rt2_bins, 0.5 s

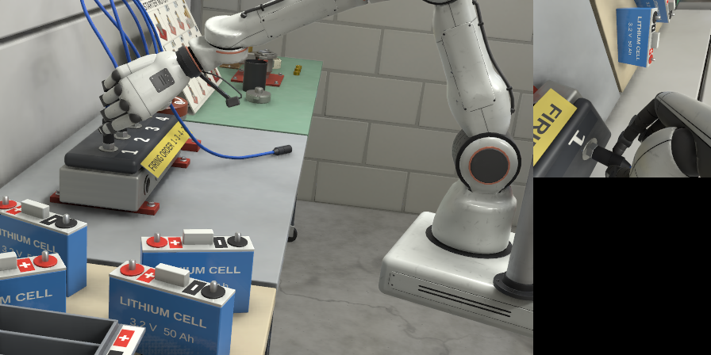R 763 246 181, 82 -13 -55, 1 98 -21, 5, tips 24 49 176, 27 86 178, 9 64 89, -14 61 79, -31 60 72. Base. Camera -115 1384 592, 39 -86 -34, -89 -44 9

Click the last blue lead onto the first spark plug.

0 128 125 127 125 129 127 239 127 99 139 128 158 141 128 128 128 129 128 129 127 129 127 128 128 128
